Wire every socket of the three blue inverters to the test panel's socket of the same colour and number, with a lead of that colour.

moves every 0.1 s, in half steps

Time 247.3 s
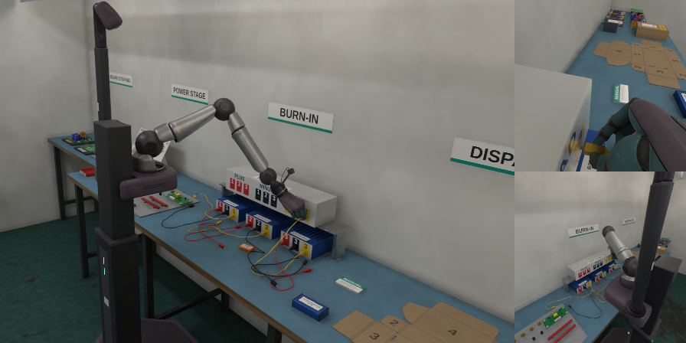C516 R561671667539587530560500420000t513538624i516559625m507545563r490543556l478542551e468561694

R511498520500506498500
hold
Rt511531485i507467483l501500500
hold
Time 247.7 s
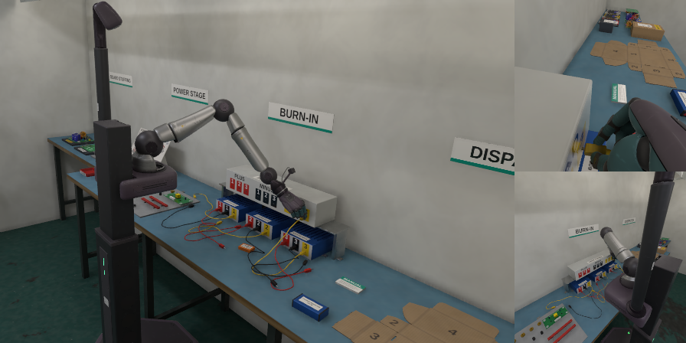C516 R561671667541587528558500418000t512538623i516559625m507545563r490543556l478542551e468563698

hold
R501500508t506517494i503482493
R495500503t500499500i500499500l499500500
R494502501t500498500i500502500
R492502499t500496500i500503500
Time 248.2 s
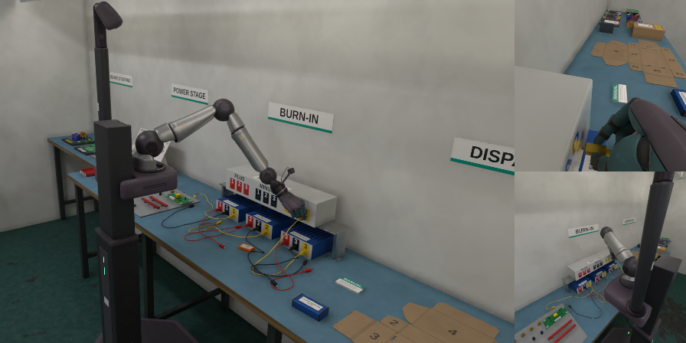C516 R561671668541587529558500419002t511537623i515561626m507545563r490543556l477542551e468563697

R486504488503492496500t501496500i500503499
R480506476507484493500l501500500
R475508468510478489500t500498500
R477506470510478487500t501498500i500499500m500500502r500499502l501500501
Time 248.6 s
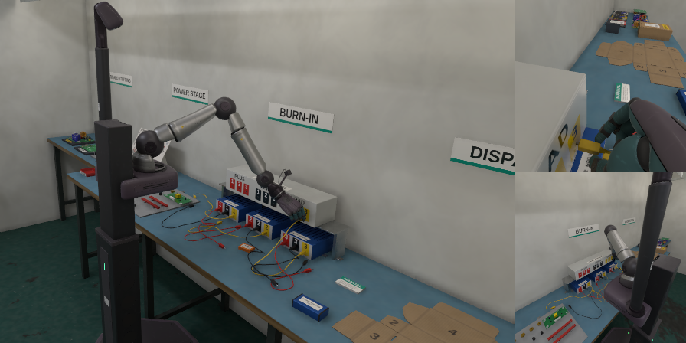C516 R559673665541585534564500423007t512533623i515564625m507545563r490543556l478542551e470559686

R483504481508484491500t502498500i500499500m500499505r500498503l501497503
R491500492m500499504r500499503l500499503
Rt502498501m500499507r500499506l500498505
Rm500500504r500499505
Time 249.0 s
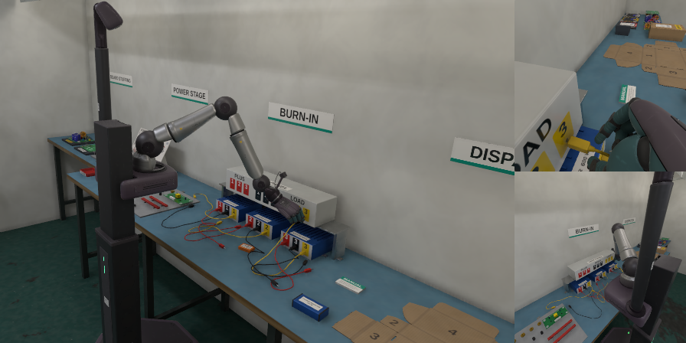C516 R557673663542582539569500427008t514531624i515564625m507543568r490541560l478540555e471557674

Rm500501504r500500504l500500503
Rm500500502r500500502l501500502
Rt501505500i500496500m499500504r500500502l501500502
R496500499r500499502
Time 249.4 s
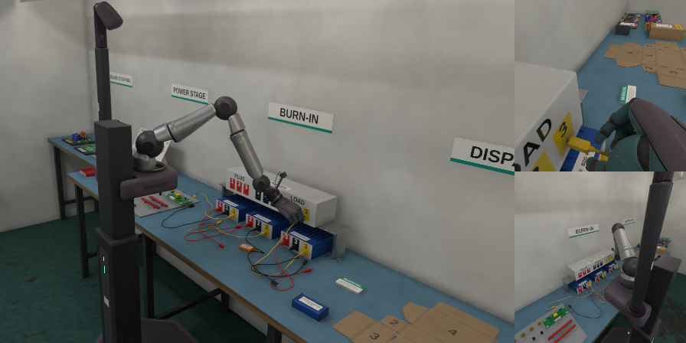C516 R557673663542582540569500427008t515531624i515563625m507543573r490541565l479539558e471557674

Rt500505500i500496500
Rt500504500i500496500
Rt500504500i501496500
Rt500504500i500495500
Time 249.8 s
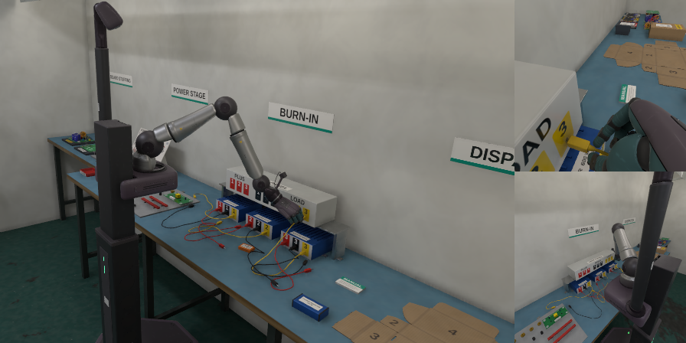C516 R557673663542582540569500427000t515537624i516558625m506544575r490540566l479539559e471557674

Rt500504500i501495500
Rt500505500i500495500
Rt501506498i501494498m500500499
Rt501513496i502487496m501500497r500500497l500500498
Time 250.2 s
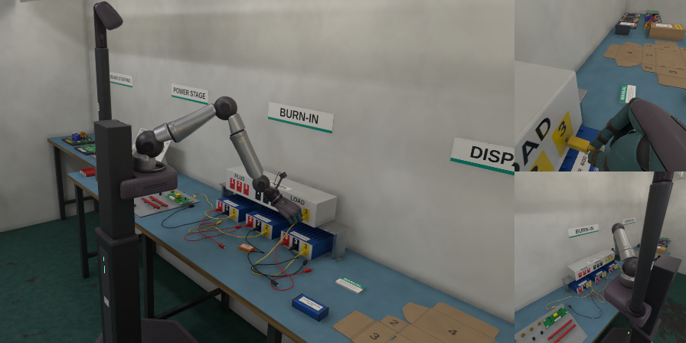C516 R557673663542582539569500427000t515538625i516555626m506544575r490540566l479539559e471557674

Rt502517494i503484494
Ri503484494m500500497r500500497l501500497
Rt502517494i503484494m500500497r500500497
Rm500500497r500500497l501501498
R501498504t502519493i503481492m500500497r500500497l500500498
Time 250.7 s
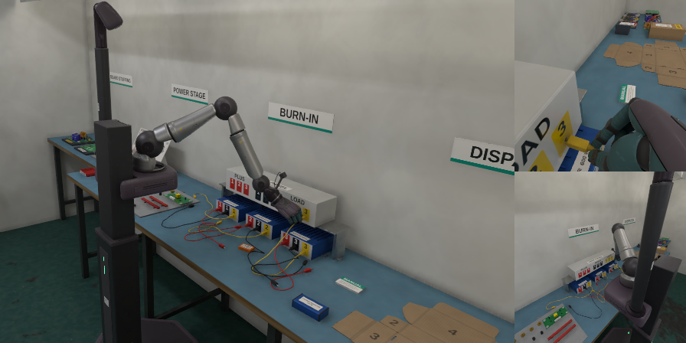C516 R557673663542582539569500427000t515540625i517554626m506544570r490540561l479539556e471557674

R505496509t502521492i503479491m500500497r500500497l500500498
R508496513t503523491i505477490m500500497l500500498
R509494518t503525489i505475488m500500497r500501497l500501498
R513494520m500500497l500501498
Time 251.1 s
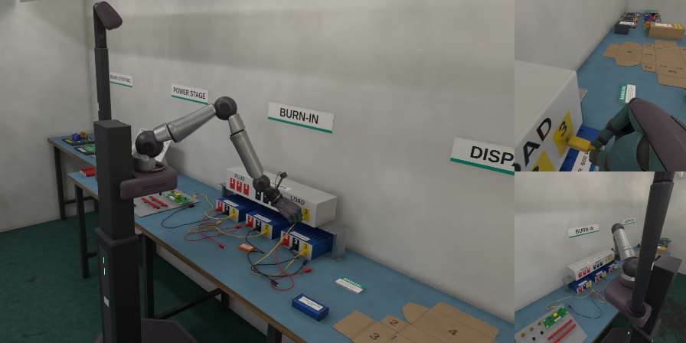C516 R557673663541582539568500427000t514540625i516554626m506544566r491540558l479540553e471557675

R516492525
R518492527t505524490m500501498r499501499l500501499
R520492530
R517494531
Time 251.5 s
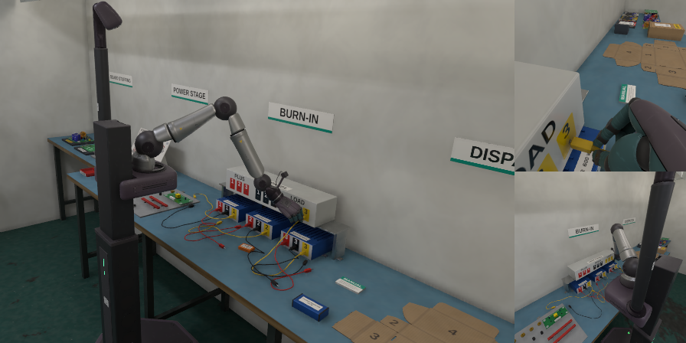C516 R558673664541582539568500427000t510542624i516556626m506545563r490541557l478541551e471558677

R516496527r500502499
hold
R514496525
hold
hold
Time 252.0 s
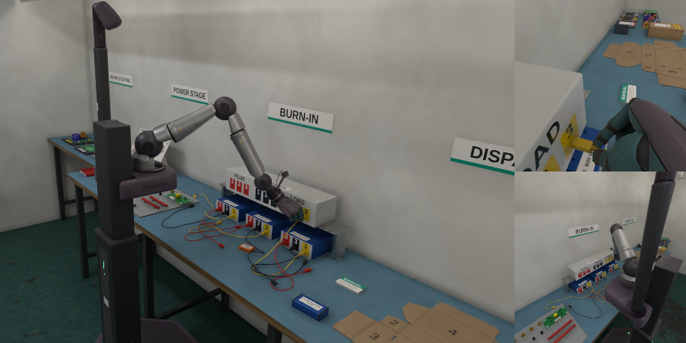C516 R558673665541583538568500426000t510542624i516556626m506545563r490543556l478541551e471558678

R507496517t507519492i504477490r500500501
R502496512t506505497i502490495m500499504r500498503l500500502
R495496507t505490500i500506498m500497507r500499505l501498507e499496496
R491498503t504484501i499511499m500499506r500498505l500499505
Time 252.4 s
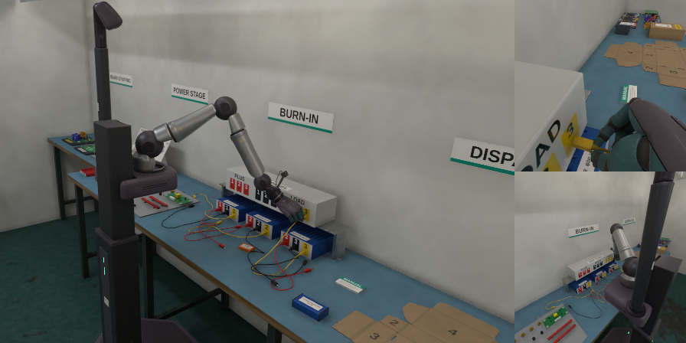C516 R558673665542582539568500427000t514538623i516560625m507543568r490541560l479540555e471558678

R490496500t503483501i499512499r500499504l500499503
R490494496t501490501i500509500m500500502r500500502l500500502
R484478485t500497500m500500502r500500502
R471462477i500499500m500500502r500500502
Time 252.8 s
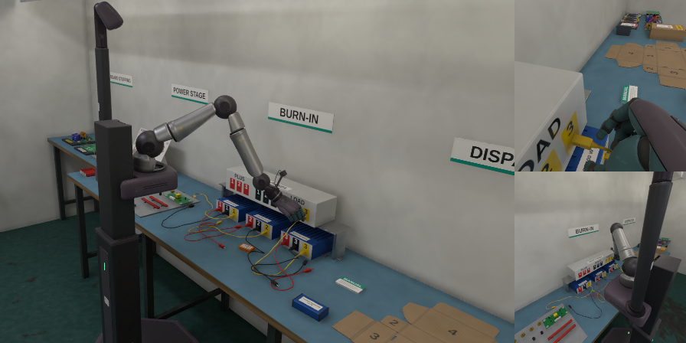C516 R556671665542582539569500427017t515525624i515570625m507543571r490541563l478540558e471556677

R445458467m500500502r500500502l500500501
R416468468500498500500m500500502r500500502
R393484497500496500500m500500502
R381498531m500501502l501499501
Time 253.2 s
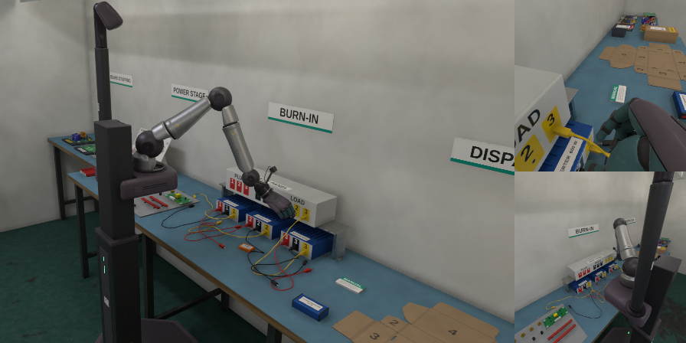C516 R543666661541582540570500428015t515525624i515568625m507543573r490541566l478540559e466548672

R380506564500494500500
R380512576500494500500
R382512580500494500500e475488567
R382512580500494500500e474494571
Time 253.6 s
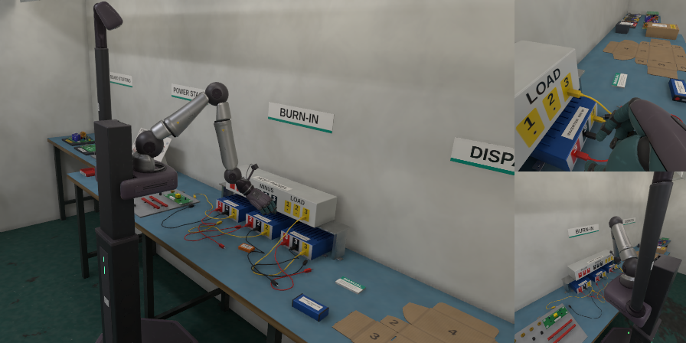C516 R523668674540582541572500430016t515525624i515568625m507544574r490541566l479539560e461544681

R382512580500494500500
R384512580500494500500
R384514580500494500500
R383514582500494500500
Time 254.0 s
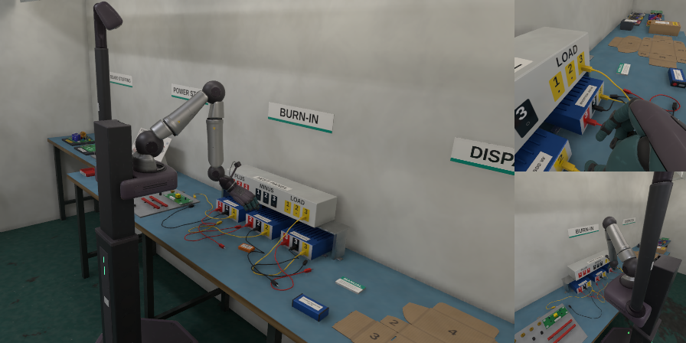C516 R504670687539582542574499433016t515525624i515568625m507544574r490541566l479539560e457544693

R384514580500494500500
R383512582500494500500
R384512580500494500500
R384512580500492500500
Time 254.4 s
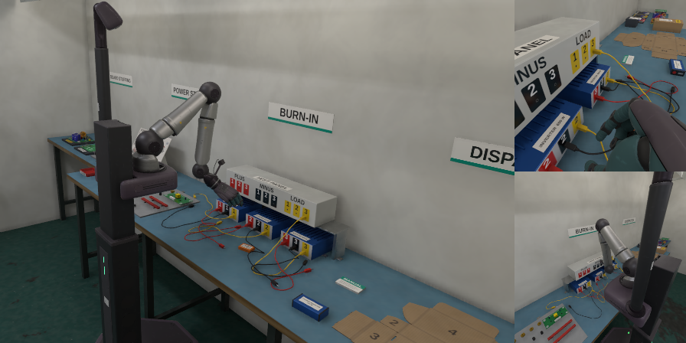C516 R485673701538582543576499435016t515525624i515568625m507544574r490541566l479539560e452546706

R384514580
R386516581502494500500
R390530579502494500500
R400548577500494502500
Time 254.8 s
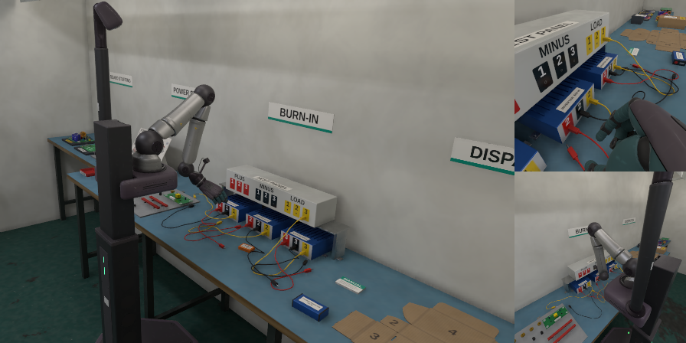C516 R466676715536582545578499438016t515525624i515568625m507544574r490541566l479539560e444551719

R424576567
R451596555500496500500
R478604537
R494598521502498500500
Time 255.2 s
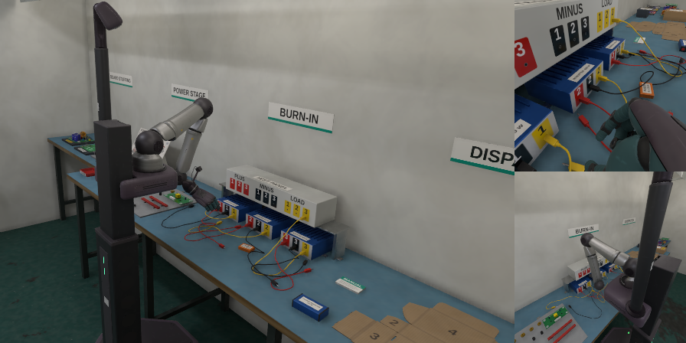C516 R458691724535582545580499440016t515525624i515568625m507544574r490541566l479539560e440567732

R504582511
R505564507
R503540505
hold
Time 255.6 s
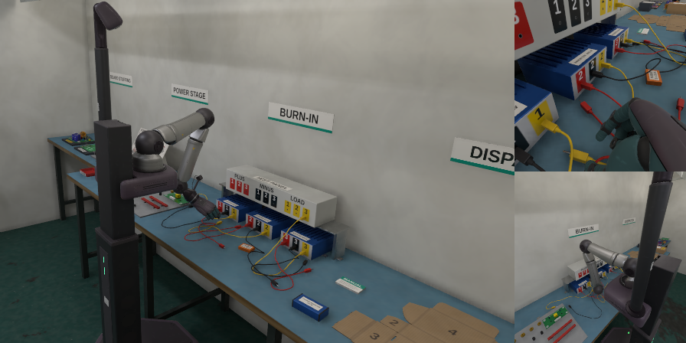C516 R459702726535582546580500440016t515525624i515568625m507544574r490541566l479539560e442580736

hold
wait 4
R503500496
hold
hold
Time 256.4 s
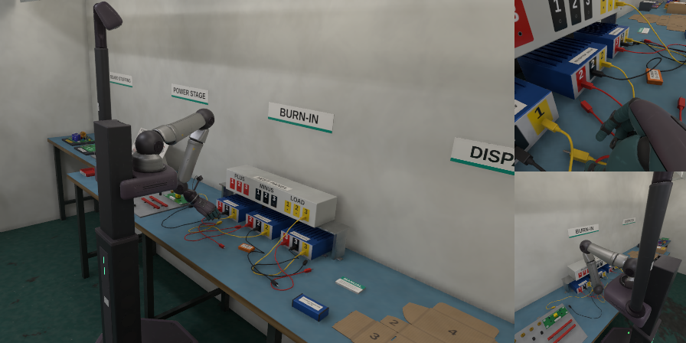C516 R459702726535582546580500440016t515525624i515568625m507544574r490541566l479539560e442580736

hold
hold
R509510510t500502500
R519522521500498500500t501509498i501493498m500500498r500500499l500500498
R522538526t500502500i500499500m499500500r500499500l500500499
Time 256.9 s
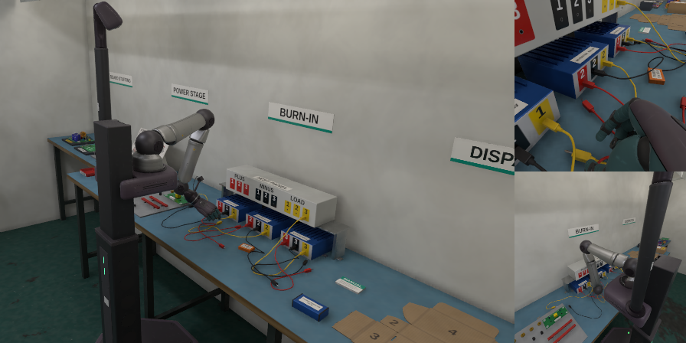C516 R461704727535582546580500440012t515528624i516567625m507544574r490541566l479539559e442581736

R520544524500496500500t501509498i501491498m500500498r500500498l500501498
R512542514t500499501i500502501m500500501r500500501l500500501
R507534505t501508498i501493498m500500499r500500499l500500499
R502522500t499499501i499502501m500500501r500500501l500500501
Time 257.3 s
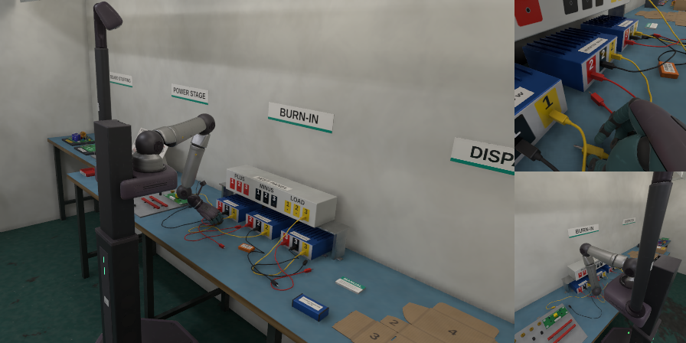C516 R463711731534582546581500441006t516533623i516563624m506544573r490540565l479539559e443587736

Rt499495501i499503501r500500501l500500501
Rt499492502
hold
Rt499494501
hold
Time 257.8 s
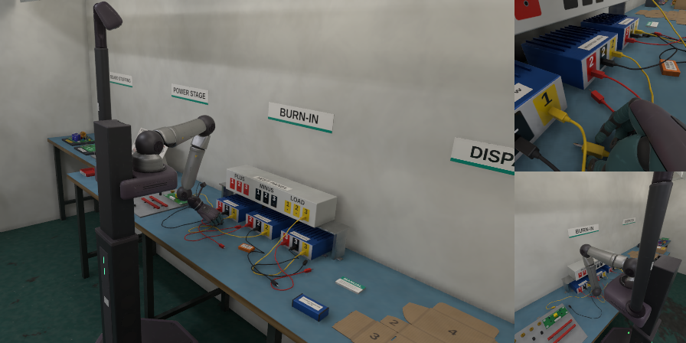C516 R463712731534582546581500441010t516530624i515565625m507544574r490540566l479539560e443588736

R498498498t499504500i500497500
R498496498t499504500
Ri500497500
R500496498t499504500i500497500
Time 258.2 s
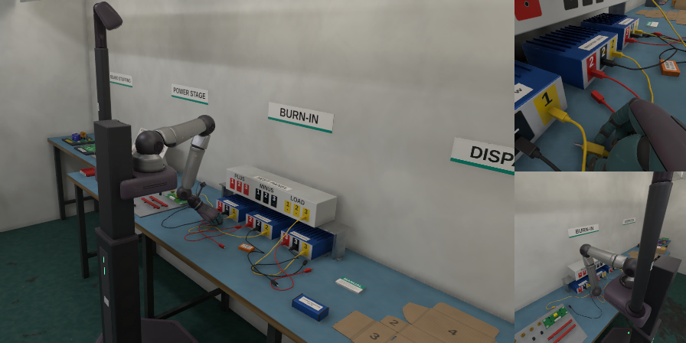C516 R463712731534582546581500441005t515533624i515563625m506544574r490540566l479539560e443588736

Rt499504500i500497500
Ri500496500
R495498491t500502500i500496500
R489498482t501505498i501495498r500500499
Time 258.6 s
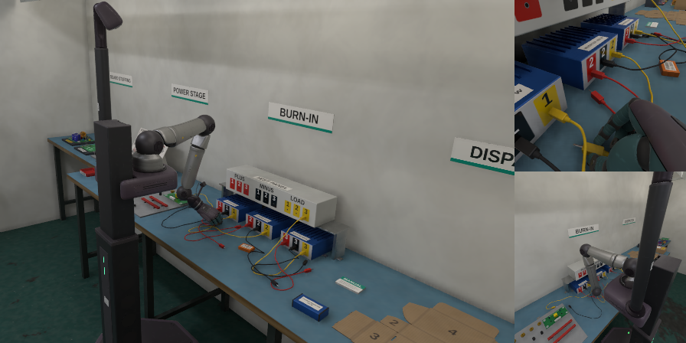C516 R463711730534582546581500441002t515535625i515560626m506544574r490540566l479539560e443588736

R479498468t502512496i502490496m500500497r500500497l501500498
R469498454t502517494i503485494
R466488450m500500497r500500497l501500497
R469474454m500500497r500500497l501500497e491498505
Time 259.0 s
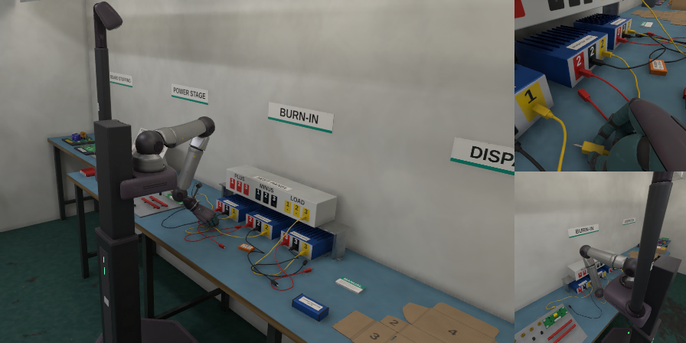C516 R458711724534582546581500441000t515537624i517559625m507544571r490540563l479539557e443590737

R477460466m500500497
R485456477m500500497r500500497l500500498
R492462487m500500497r500500497l500500498
hold
